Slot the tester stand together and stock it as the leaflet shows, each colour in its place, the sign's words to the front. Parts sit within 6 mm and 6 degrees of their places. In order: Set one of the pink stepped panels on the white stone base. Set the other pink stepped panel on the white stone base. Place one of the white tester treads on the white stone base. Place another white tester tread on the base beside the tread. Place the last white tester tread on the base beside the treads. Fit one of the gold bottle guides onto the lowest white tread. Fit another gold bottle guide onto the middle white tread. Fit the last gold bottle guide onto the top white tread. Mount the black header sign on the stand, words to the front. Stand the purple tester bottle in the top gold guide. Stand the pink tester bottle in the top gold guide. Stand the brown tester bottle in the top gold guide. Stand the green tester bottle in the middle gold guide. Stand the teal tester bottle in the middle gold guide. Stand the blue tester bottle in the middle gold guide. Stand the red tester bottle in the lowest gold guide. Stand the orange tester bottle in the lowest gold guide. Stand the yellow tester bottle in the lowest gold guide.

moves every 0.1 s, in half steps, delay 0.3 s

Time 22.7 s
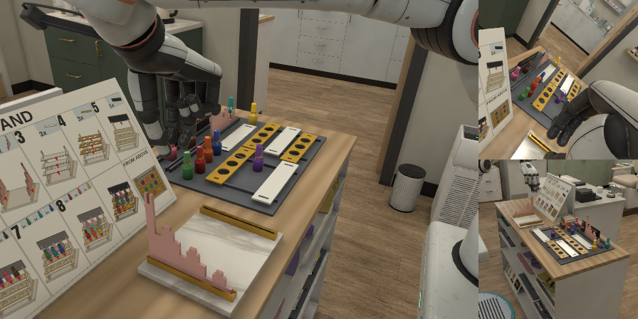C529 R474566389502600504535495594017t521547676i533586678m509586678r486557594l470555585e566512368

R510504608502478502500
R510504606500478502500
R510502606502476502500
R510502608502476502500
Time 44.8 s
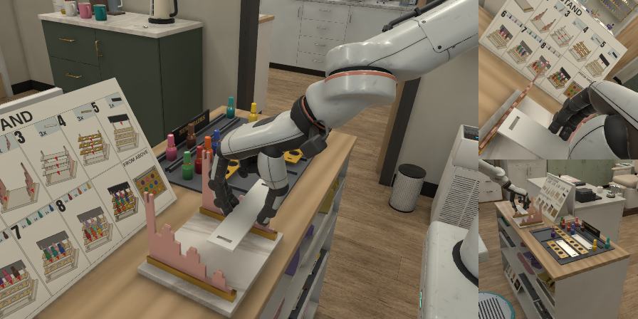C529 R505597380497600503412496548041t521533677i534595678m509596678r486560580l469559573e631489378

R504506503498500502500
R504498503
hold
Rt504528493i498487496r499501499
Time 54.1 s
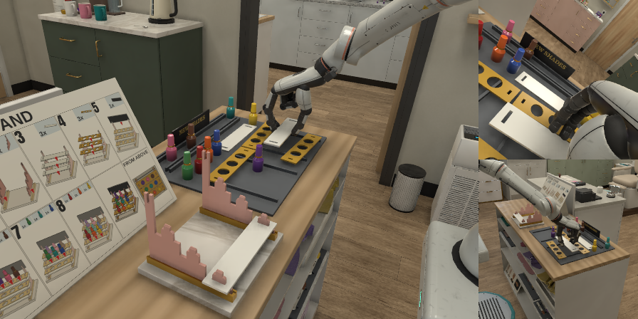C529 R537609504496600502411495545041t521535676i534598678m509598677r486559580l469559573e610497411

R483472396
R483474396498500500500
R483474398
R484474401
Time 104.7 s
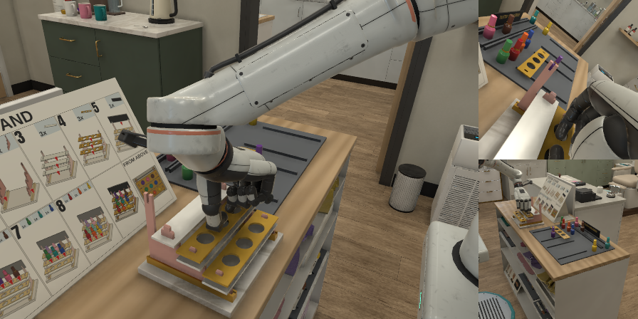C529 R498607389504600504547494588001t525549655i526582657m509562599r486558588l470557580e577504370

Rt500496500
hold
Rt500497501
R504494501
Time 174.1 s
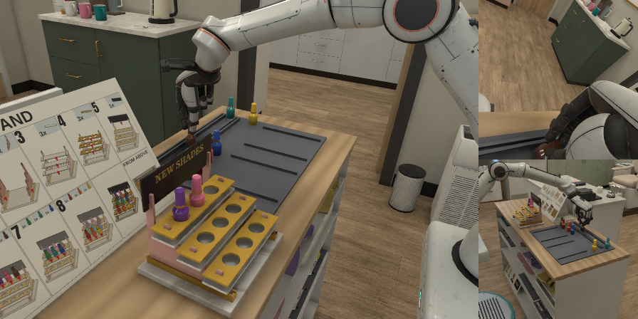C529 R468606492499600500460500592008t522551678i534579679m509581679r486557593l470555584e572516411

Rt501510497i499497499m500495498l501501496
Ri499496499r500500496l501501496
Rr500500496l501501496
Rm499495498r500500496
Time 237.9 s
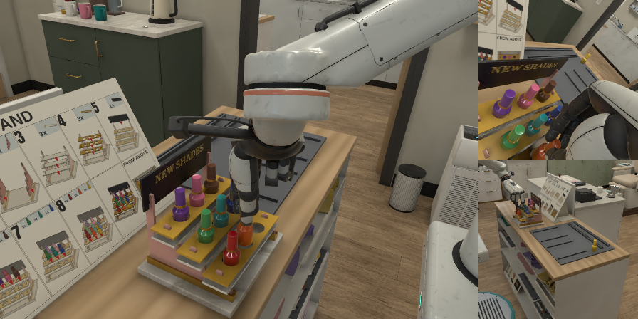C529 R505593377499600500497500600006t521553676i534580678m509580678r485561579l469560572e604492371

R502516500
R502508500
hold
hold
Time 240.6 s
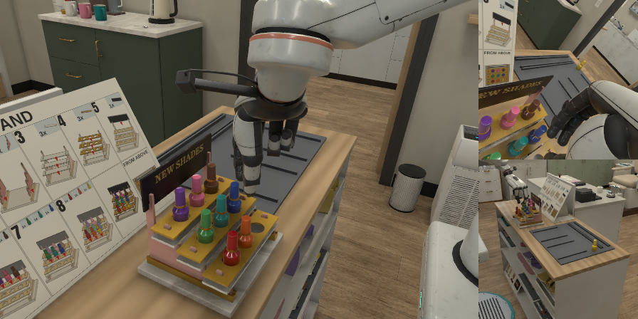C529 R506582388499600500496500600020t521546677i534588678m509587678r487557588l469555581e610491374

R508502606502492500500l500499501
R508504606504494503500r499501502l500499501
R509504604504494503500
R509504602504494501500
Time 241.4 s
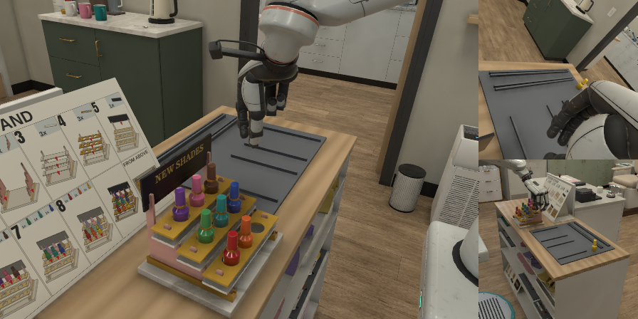C529 R509583434500600500484500599021t521545677i534588678m509587678r486556593l469555584e616490379

R509506604504492501500
R508508606504494503500
R506508606504494503500
R506510606502494502500
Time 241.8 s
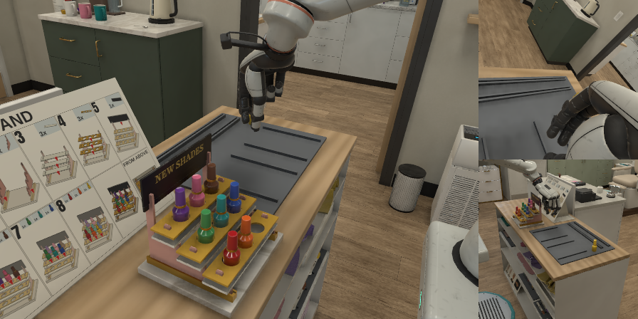C529 R510585457500600499478501598021t521545677i534588678m509587678r486557594l469555584e612490383

R509510604502494502500
R509510604504494501500
R507512604504494501500
R506514606502492502500
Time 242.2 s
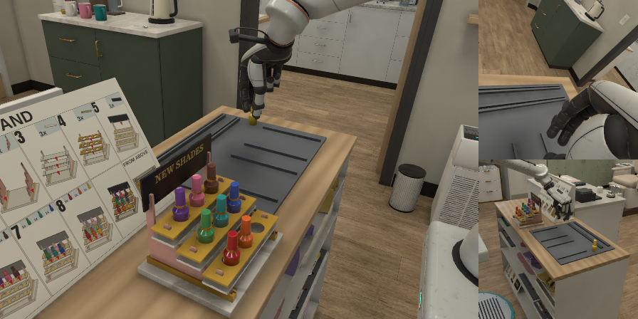C529 R511587480499600499473501596021t521545677i534588678m509587678r486557594l469555584e606492391

R507514604502492502500
R506512606504494503500
R507514604504494503500
R507514604504494501500
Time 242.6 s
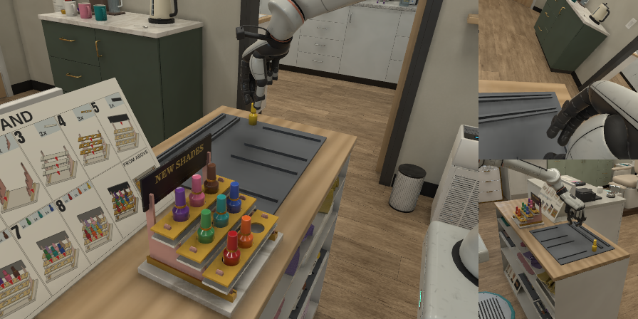C529 R512589503499600499467501595021t521545677i534588678m509587678r486557594l469555584e600497403

R507514604502494500500
R506520589502494502500
R505530562504496503500
R501528533
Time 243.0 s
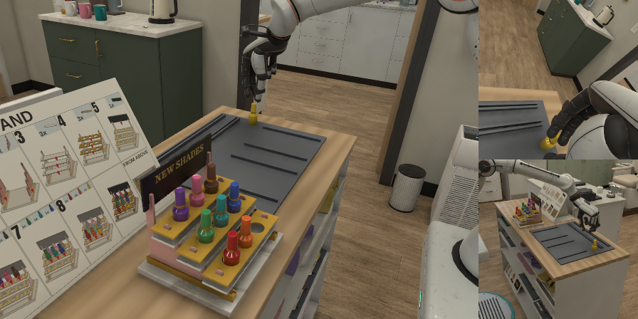C529 R514592527500600499463501593021t521545677i534588678m509587678r486557594l469555584e594505417

R500514510
hold
hold
hold
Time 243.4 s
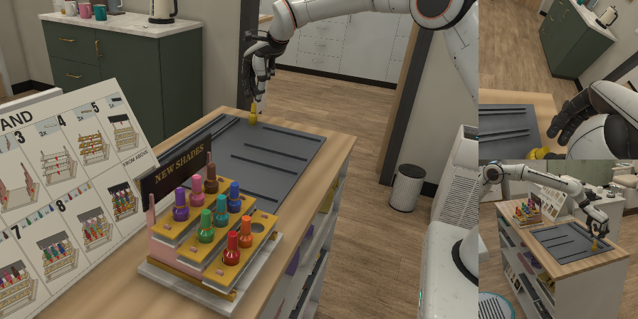C529 R514598539499600499460500592021t521545677i534588678m509587678r486557594l469555584e591513428

R500500498
hold
R499498496
hold
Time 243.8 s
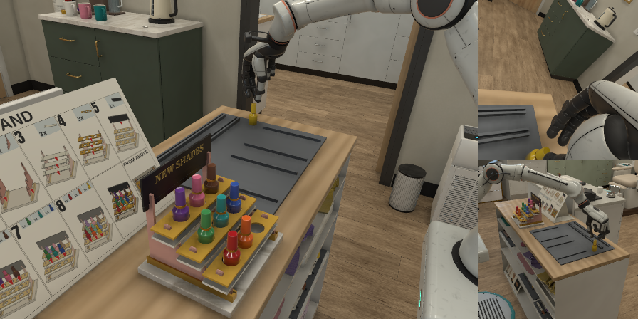C529 R514598539499600500460499592021t521545677i534588678m509587678r486557594l469555584e591513427

hold
hold
R501514496
R503532496
R502538498
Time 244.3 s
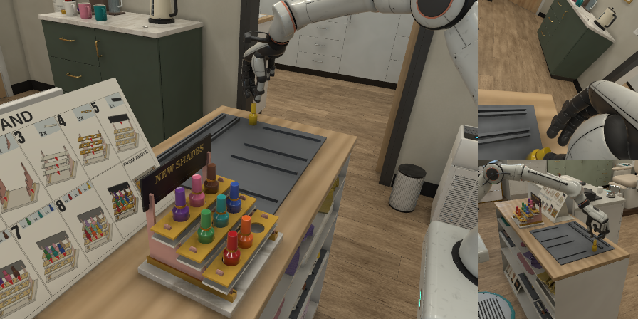C529 R514598538499600500460499592021t521545677i534588678m509587678r486557594l469555584e591513427

R502530500
R502518498
hold
R500496498
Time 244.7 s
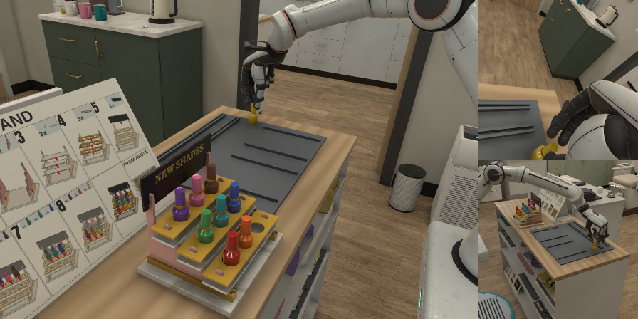C529 R514604538499600500460499592021t521545677i534588678m509587678r486557594l469555584e590514428

Rt500503500i500497500m500498500
Rt500505500i500494500m500496500
Rt500505500m500496500
Rt500505500i500494500m500496500
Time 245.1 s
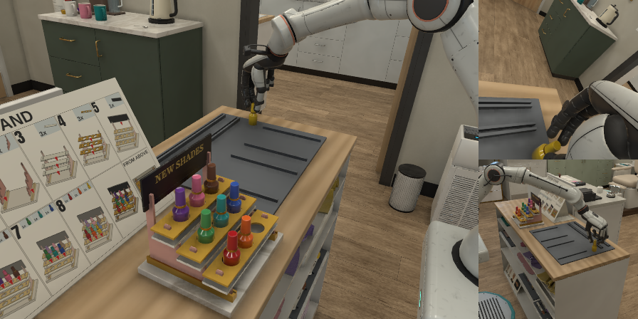C529 R514606538499600500460499592021t521545677i534588678m509587678r486557594l469555584e590515429

Rt500505500i500494500m500496500
Rt500505500i500494500m500496500
Rt500502499i499498499m501500500
Rt501506498i499498499m500499499r500500499l501500499
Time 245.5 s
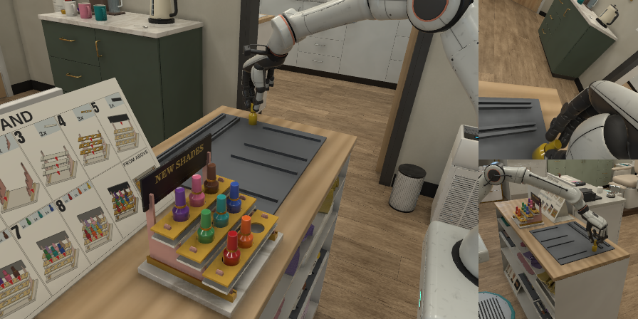C529 R514606538499600500460499592010t521551677i534581679m509583678r486557594l469555584e590515429

Rt501510496i499496498m500497498r500500496l501501496
Rt502512496i499494498m499495497
Rr500500496l501501496
Ri498493498m500494498r500500496l501501496
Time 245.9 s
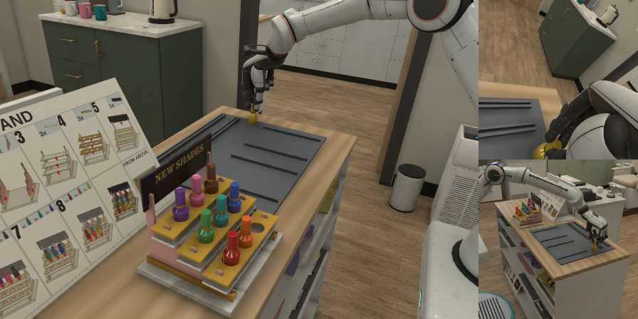C529 R514606538499600500460499592008t521552677i534579679m509582678r486557593l470555584e590515429

Rr500500496
Rt501510497r500501496l500501497
Rr500501496l500501497
hold
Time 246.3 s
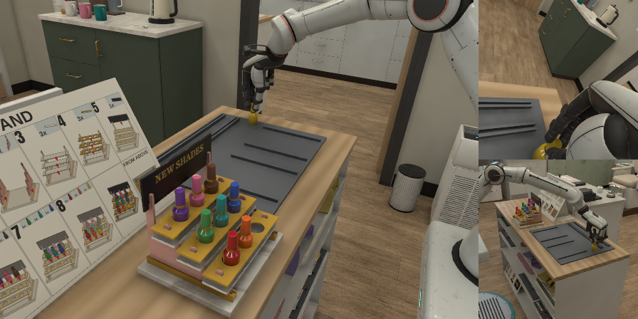C529 R514606538499600500460499592005t521553676i534579678m509582677r486557588l470557579e590515429

Rt501511497r500501496l500501497
hold
R502496498
Ri499495498r499502498l500501498
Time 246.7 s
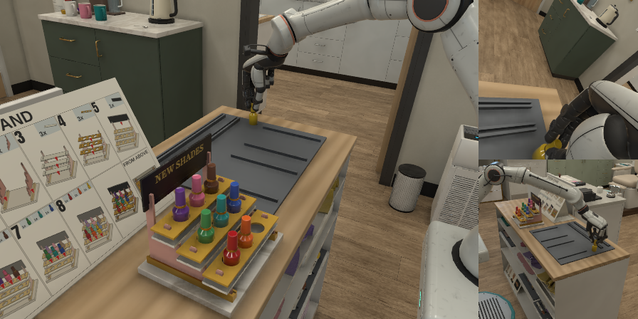C529 R514606538499600500460499592006t521553676i534578678m509581678r486558583l470558575e590515429

hold
hold
R503476478
R506458452500502500500
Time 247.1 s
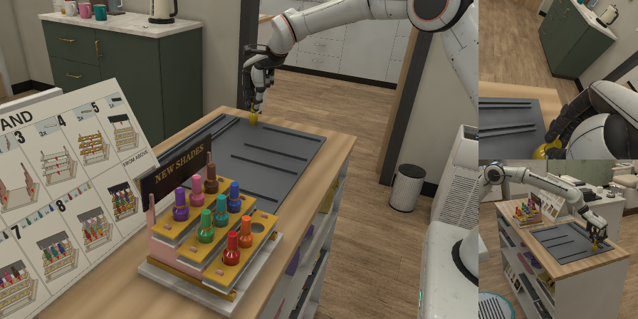C529 R514606539499600500460499592005t521553676i534578678m509581678r486559580l469559573e590515429

R510460422500504500500
R515482401500506500500
R514488393498506500500
R515488391498506498500
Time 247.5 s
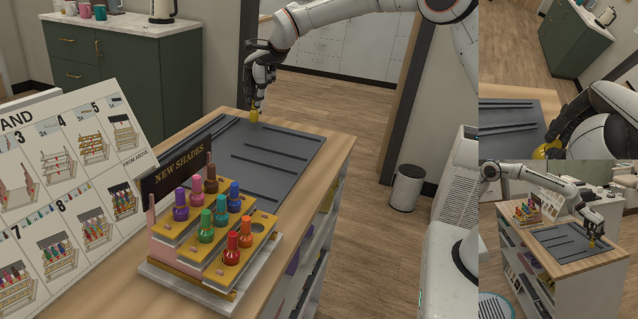C529 R515600532498600501461499592005t521553676i534578678m509581678r486560580l469560572e592510424

R515488391498506498500
R515490389496506497500
R515488389496506497500
R515488391496506497500
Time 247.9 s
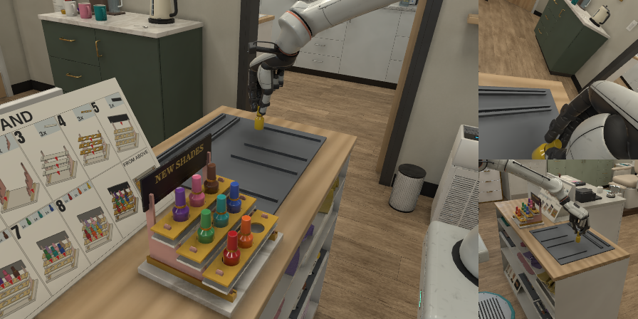C529 R518598509498600502466498594005t521553676i534578678m509581678r486560580l469560572e599499408

R515490389496506497500
R517490391496506497500
R515490389496506497500
R514490393496504497500
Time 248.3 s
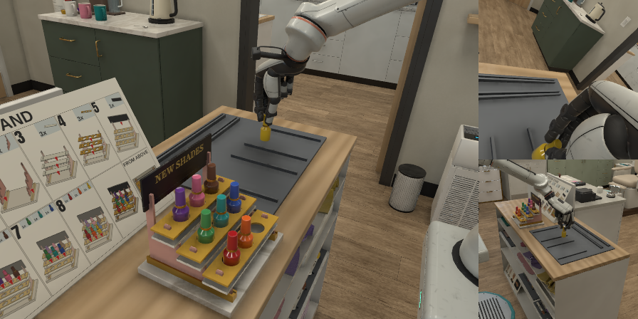C529 R521595485498600501470498595005t521553676i534578678m509581678r486560580l469560572e608492393

R515490391496504497500
R516490393496506499500
R514490393496506499500
R515490391496506497500
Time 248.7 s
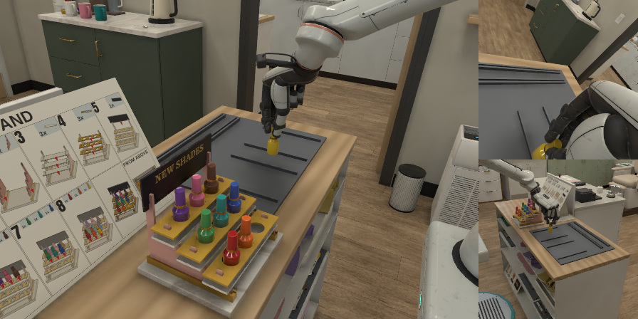C529 R525593461499600502474498597005t521553676i534578678m509581678r486560580l469560572e619489382

R514490393495506497500
R514490393495504497500
R514490395495504497500
R514490393494506499500
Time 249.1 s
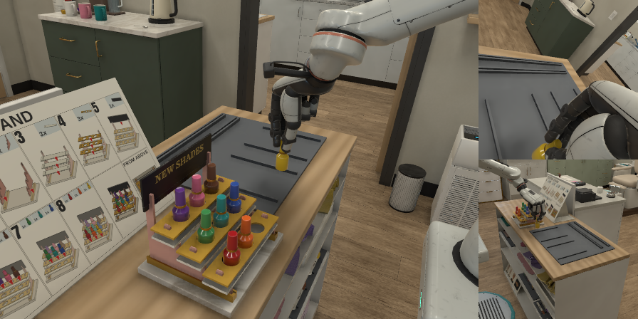C529 R528591437498600502479498598005t521553676i534578678m509581678r486560580l469560572e631489376

R511490392495506497500
R500488392495508497500
R474484402495510497500
R446482419495510497500
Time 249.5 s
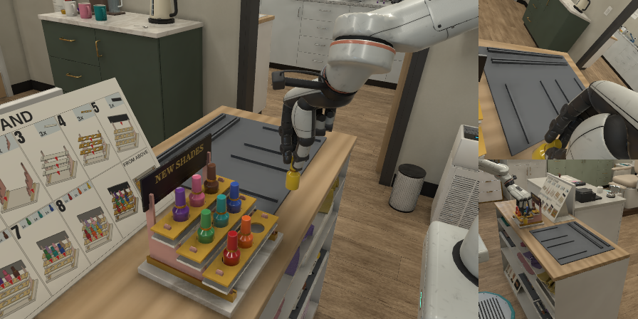C529 R531589413498600501484498599005t521553676i534578678m509581678r486560580l469560572e639490376

R421482436495512497500
R412488453496514499500
R432516471496510499500
R464538486
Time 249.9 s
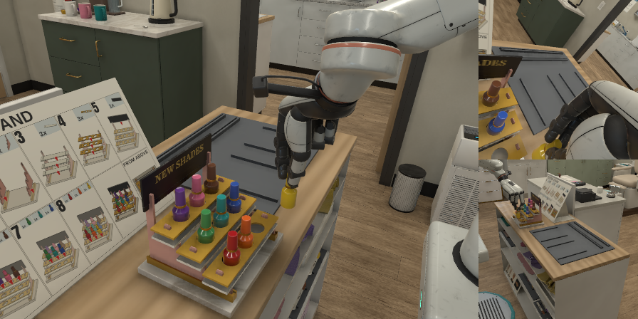C529 R524585393499600501491499600005t521553676i534578678m509581678r486560580l469560572e631489378

R487530495
hold
Rt501510497m499494497r500501499
hold
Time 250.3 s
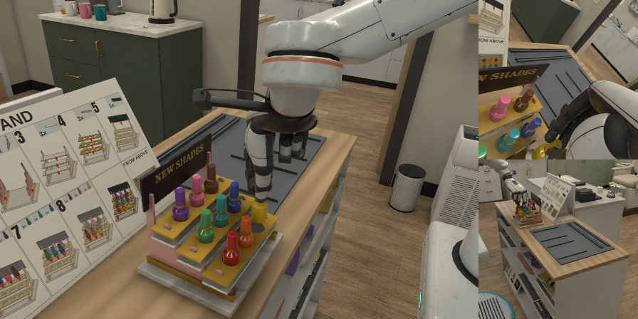C529 R511589388500600500497500600005t521553676i534578678m509581678r486560580l469560572e612490375

hold
hold
R502500502
R503500505
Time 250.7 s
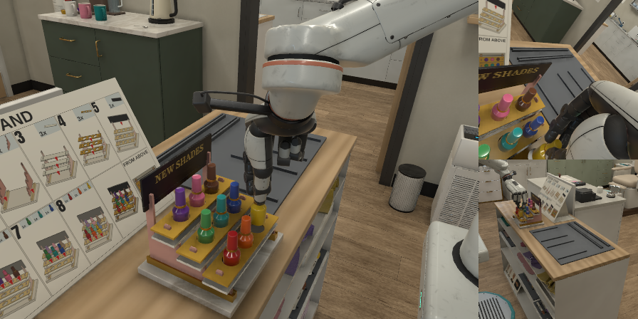C529 R511590387500600499497501600005t521553676i534578678m508581677r486561579l469560572e612490375

hold
hold
hold
R500504500504500501500
R500510498508500502500
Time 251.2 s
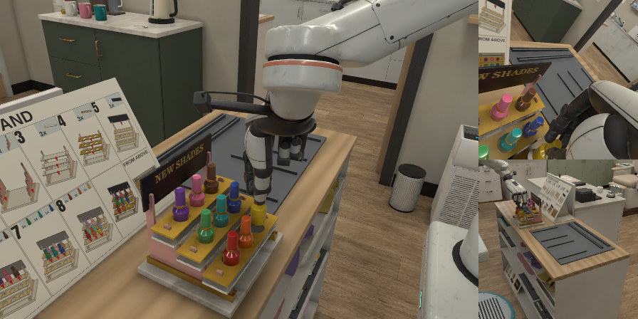C529 R511590388500600499497501600005t521553676i534578678m508581677r486561579l469560572e612490375

R500512498
R502510500
R504510503
R504512503
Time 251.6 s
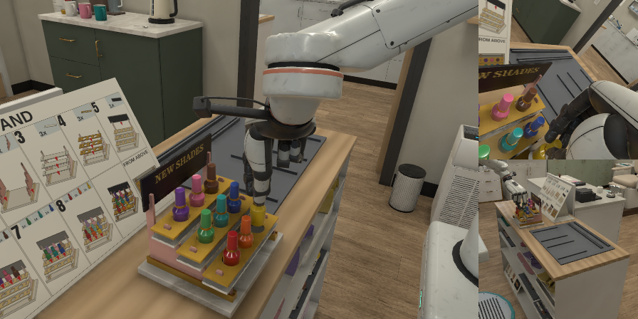C529 R511591388499600502497498600005t521553676i534578678m508581677r486561579l469560572e611490374

R502514500
R500516500
R502516502
R502516502
